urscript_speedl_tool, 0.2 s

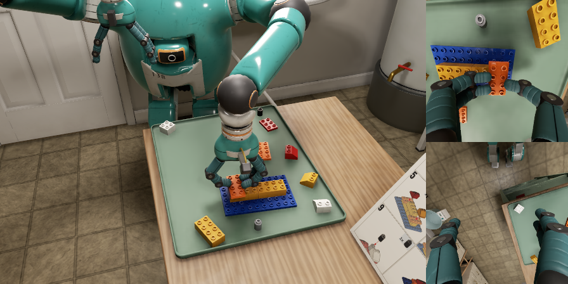R -240 449 879, 0 100 0, 100 0 -3, 126, tips 0 -75 146, 12 74 147, -12 74 147. L 31 609 577, 0 100 0, -99 0 -14, 18, tips 0 19 130, 12 -16 130, -12 -16 130. Base. Camera 658, -2 64 77, 100 3 0

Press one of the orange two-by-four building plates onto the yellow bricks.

speedl(in_tool([0.000, 0.000, 0.000, 0.00, 0.00, 0.00]), a=5) # right
rq_move(0) # right
set_thumb([0.000, 0.000, 0.000]) # right
set_index([0.000, 0.000, 0.000]) # right
set_middle([0.000, 0.000, 0.000]) # right
speedl(in_tool([0.003, -0.003, 0.016, -0.08, -0.04, 0.00]), a=5) # left
rq_move(248) # left
set_thumb([0.000, 0.000, 0.000]) # left
set_index([0.000, 0.000, 0.000]) # left
set_middle([0.000, 0.000, 0.000]) # left
set_base([0.000, 0.000, 0.00])
